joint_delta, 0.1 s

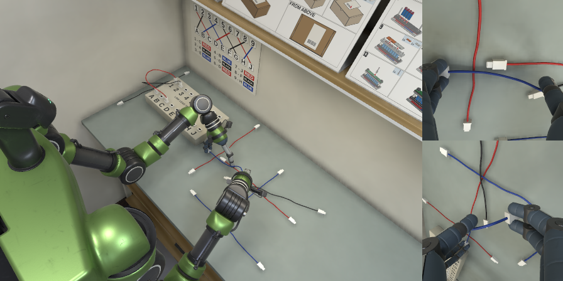R joints -7 1 126 25 -61 159, 573 -95 105, 43 25 -87, -75 -43 -50, 39, tips 0 -28 145, 12 28 147, -12 28 147. L joints -1 30 81 49 -101 109, 644 112 32, 1 -13 -99, 6 -99 13, 118, tips 0 70 145, 12 -65 148, -12 -65 148. Torso joints 519. Base. Camera 4 -576 1218, 43 49 -76, 75 -66 0

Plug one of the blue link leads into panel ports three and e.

R500499500500501500499t500500501i500499500m500499500 L503500501507499500499t500501501i500500500m500500501 B500500500
